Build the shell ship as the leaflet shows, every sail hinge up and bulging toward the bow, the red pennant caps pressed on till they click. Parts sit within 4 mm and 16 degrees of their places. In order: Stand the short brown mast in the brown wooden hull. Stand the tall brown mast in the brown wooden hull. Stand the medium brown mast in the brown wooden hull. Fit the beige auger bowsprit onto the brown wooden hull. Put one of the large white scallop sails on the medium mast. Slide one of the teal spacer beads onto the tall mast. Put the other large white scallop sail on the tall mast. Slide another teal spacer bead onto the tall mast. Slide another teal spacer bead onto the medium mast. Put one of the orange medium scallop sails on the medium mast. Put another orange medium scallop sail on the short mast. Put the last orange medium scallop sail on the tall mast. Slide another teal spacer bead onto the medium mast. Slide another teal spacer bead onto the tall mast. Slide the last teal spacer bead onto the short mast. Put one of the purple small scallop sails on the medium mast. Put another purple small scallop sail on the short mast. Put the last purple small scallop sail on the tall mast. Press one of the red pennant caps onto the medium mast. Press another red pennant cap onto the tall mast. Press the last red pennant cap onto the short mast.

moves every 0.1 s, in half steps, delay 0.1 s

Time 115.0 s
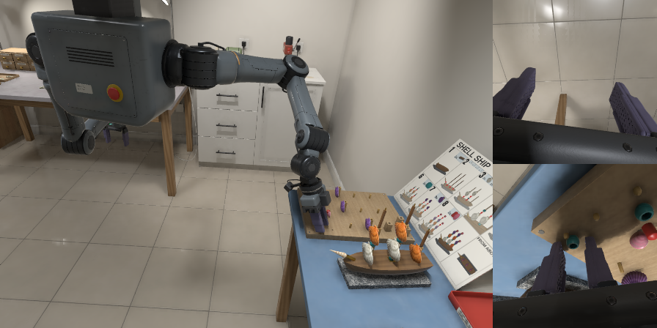C531 R570661428536591478553500585027e542561511 L345683595500600500403500525094e349635505

hold
hold
hold
hold
R500488500
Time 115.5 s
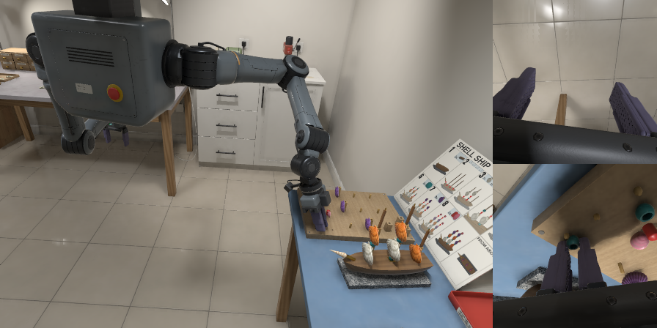C531 R570661428536591478553500585014e542561511 L345683595500600500403500525094e349635505

R501470498
R507446490
R516426479e512464491
R524418465
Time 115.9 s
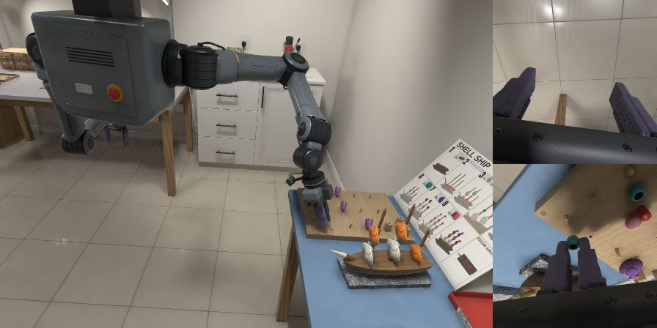C531 R571652427536591478553500585014e542558511 L345683595500600500403500525094e349635505

R529420454500502500500
R533424450500508500500
R533426447500516500500
R531426443500520500500
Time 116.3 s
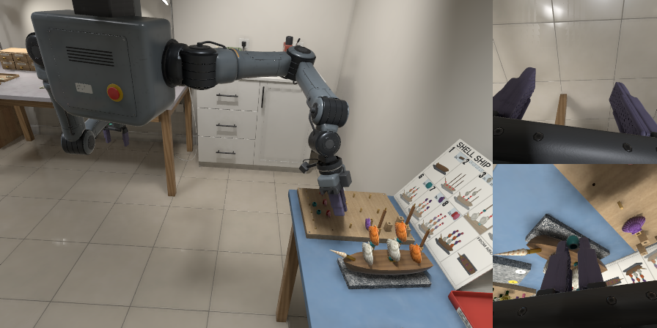C531 R577634417534591476557500582014e546552505 L345683595500600500403500525094e349635505

R530426440500524500500
R530426440500526500500
R529426439500524500500
R527428438500524500500
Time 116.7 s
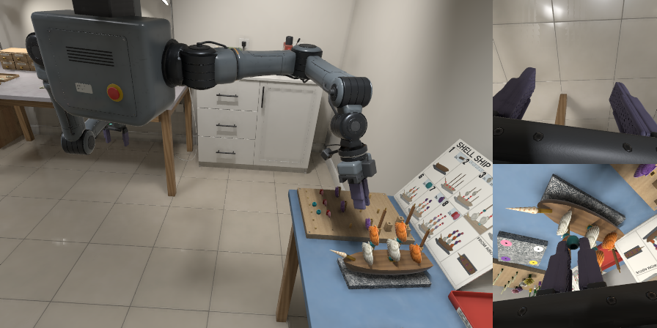C531 R584617403529591470571501571014e550548497 L345683595500600500403500525094e349635505

R530434437498524499500e514464448
R531448446498520499500e509458454
R529464459501514498500e509480459
R517482478500508500500e505498476
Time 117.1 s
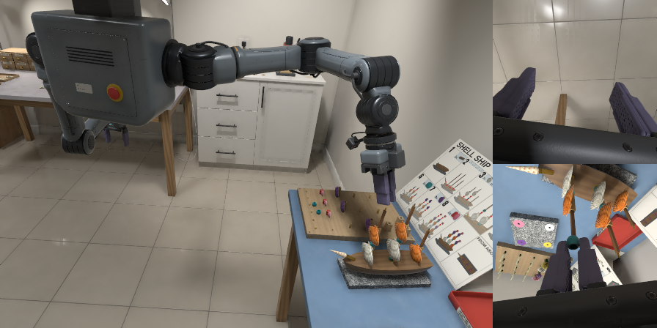C531 R590604391524591466582500558014e553541486 L345683595500600500403500525094e349635505

hold
hold
hold
R500512500500498497500
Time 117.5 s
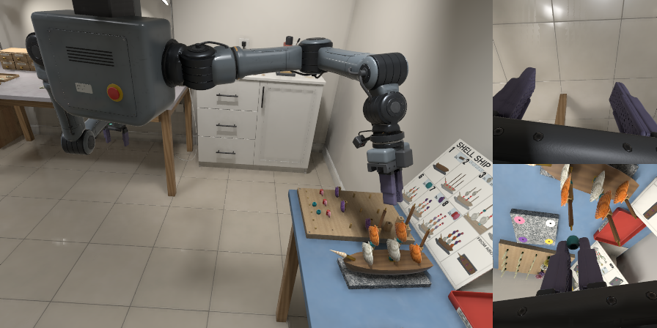C531 R592603389523591465583501556014e553541483 L345683595500600500403500525094e349635505

R498522499
R497524500
R500520500
R502518501
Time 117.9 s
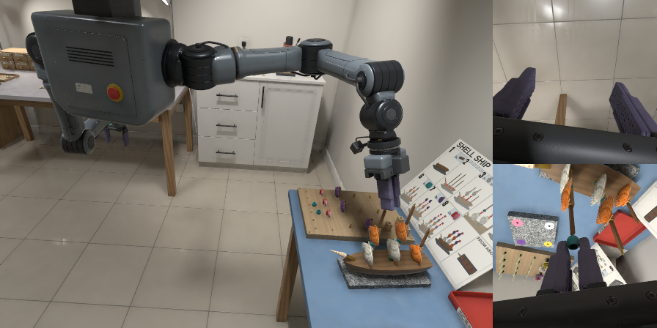C531 R591607389524591465582500557014e553542483 L345683595500600500403500525094e349635505

R500522500
R500550500
R503574500
R500558500
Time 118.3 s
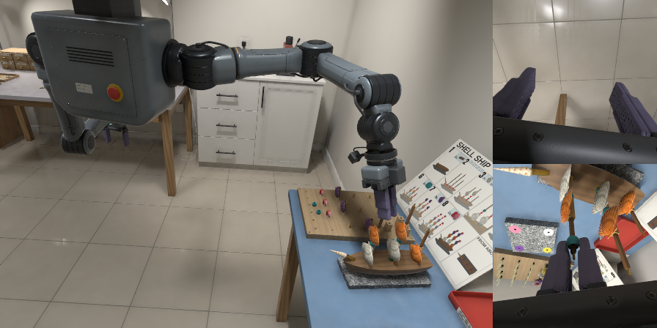C531 R592616389524591465582500557014e554543483 L345683595500600500403500525094e349635505

R500528500500500500513
R502510501
R500504500
hold
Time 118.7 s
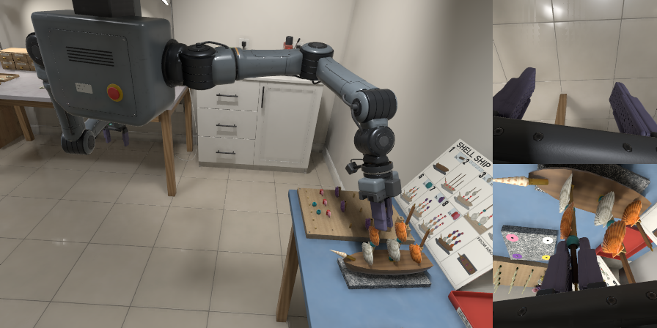C531 R592622389524591465582500557014e554545482 L345683595500600500403500525094e349635505

hold
hold
hold
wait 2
R486500525
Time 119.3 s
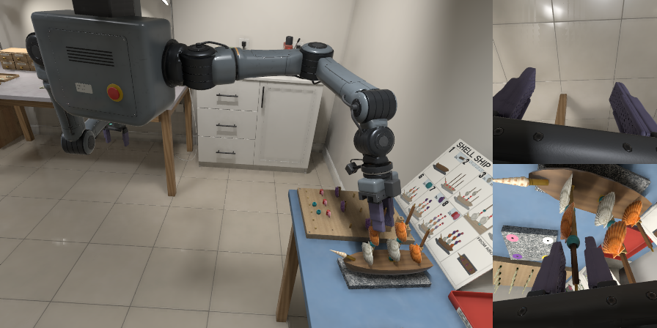C531 R592622389524591465582500557027e554545482 L345683595500600500403500525094e349635505

R473500552
R466510575500498500500
R466522585500496500500
R468528589500494500500
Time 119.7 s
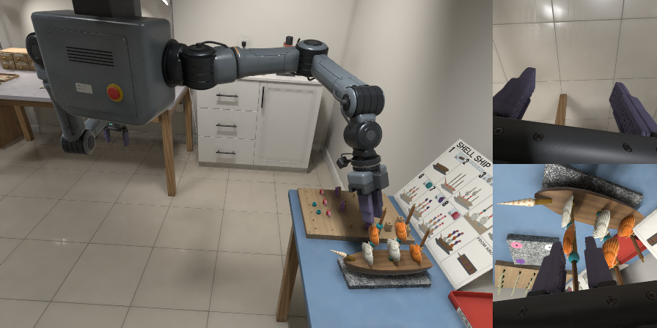C531 R587623399525591466582499557027e551544493 L345683595500600500403500525094e349635505

R471532588499494502500
R477536588499494502500
R477538588500494500500e458500566
R475540586500494500500
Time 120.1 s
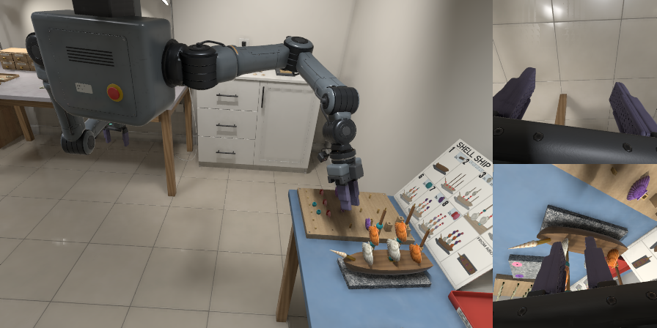C531 R581630419526590466579500561027e543545511 L345683595500600500403500525094e349635505

R476542585500494500500
R476544585500494500500
R476546585500494500500
R476548582500494500500
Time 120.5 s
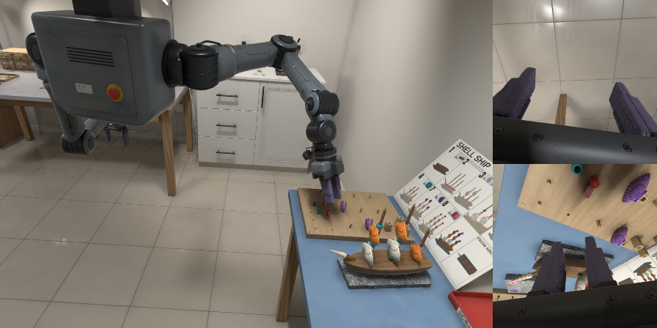C531 R575639438528590468576499565027e532547525 L345683595500600500403500525094e349635505

R478550579500494500500
R484546568e453512535
R489536552500496500500
R495520526
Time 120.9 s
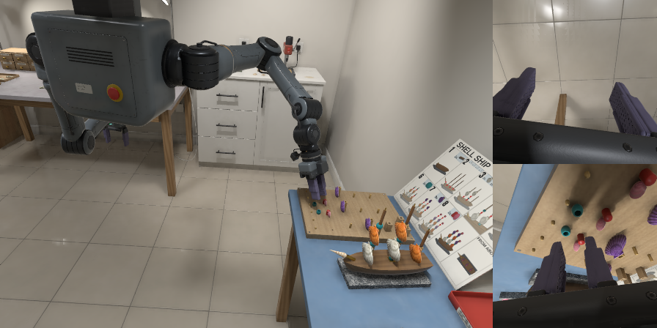C531 R571650456529590469574500568027e519551536 L345683595500600500403500525094e349635505

R498506506
R500500500
hold
hold
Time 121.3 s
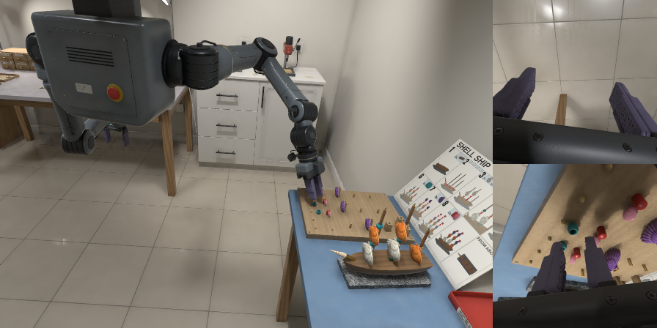C531 R570653459530590469573500569027e517552537 L345683595500600500403500525094e349635505

Re484532508
Re468566513
Re462580511
Re462584504
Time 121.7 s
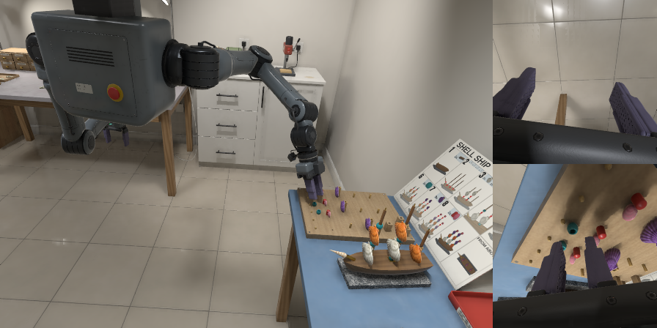C531 R570653459530590469573500569027e513559539 L345683595500600500403500525094e349635505

Re464586495
Re466584489
Re469582482
Re471580476
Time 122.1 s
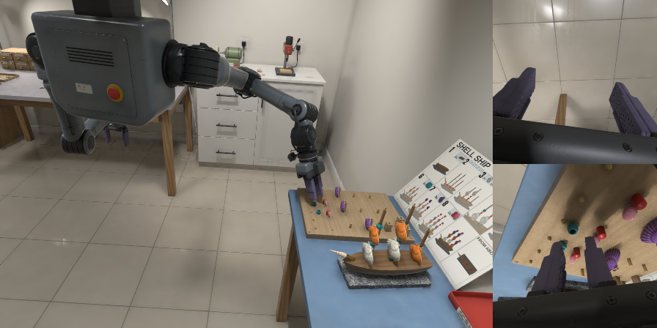C531 R570653459530590469573500569027e505578539 L345683595500600500403500525094e349635505

Re473578470
Re478576463
Re480572457
Re475592441
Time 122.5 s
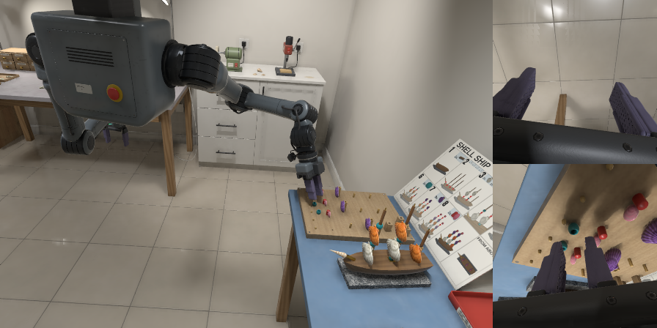C531 R570653459530590469573500569027e499593534 L345683595500600500403500525094e349635505

Re467618420
Re485562451
R500502500502500501500
hold
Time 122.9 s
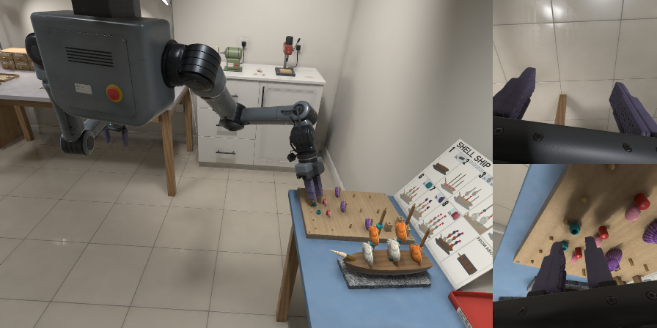C531 R570653459529590469573500569027e494608524 L345683595500600500403500525094e349635505

hold
hold
hold
R504514495e499496504
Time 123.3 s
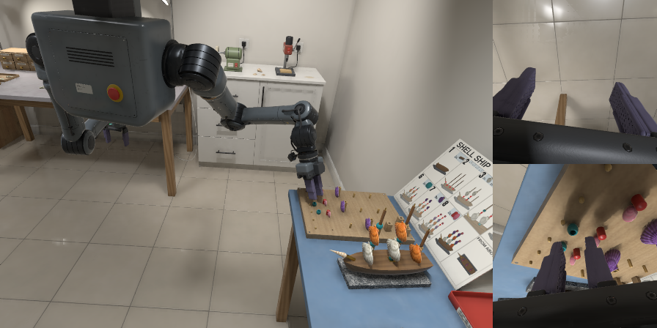C531 R570653459529591469573500569027e495608523 L345683595500600500403500525094e349635505

R506528492e501490508
R506530492e503486512
R504528491498500499473e503484512
R504520495e504484511
